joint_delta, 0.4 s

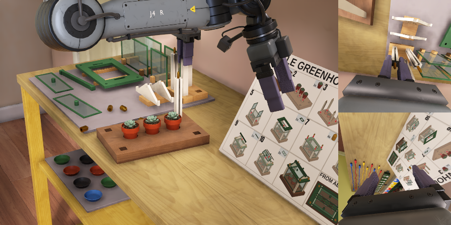R joints -13 20 -15 113 22 -81 34, 405 -304 261, 32 -22 -92, 56 83 0, 94. L joints -14 0 8 96 -15 -82 26, 339 280 143, 0 0 -100, -32 95 0, 20. Torso joints 727. Base. Camera -17 -1251 688, 18 89 -42, 98 -20 0

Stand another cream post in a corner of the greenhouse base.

L497494506519496484497480
